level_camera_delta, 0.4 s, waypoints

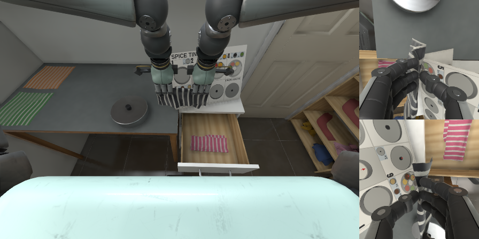R 82 369 390, -1 96 27, 1 27 -96, 0, tips 0 -9 144, 23 10 147, 0 8 145, -23 10 147. L -61 372 394, -1 97 25, -1 -25 97, 0, tips 0 9 145, 23 -10 147, 0 -8 145, -23 -10 147. Base. Head 0 58. Camera 1373, 0 85 53, 100 0 0

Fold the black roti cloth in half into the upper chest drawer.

R500500501t500504498i500500500m500494498r500500500 L500500501t500497499i500500500m500506498r500500500 B487403500 E501500
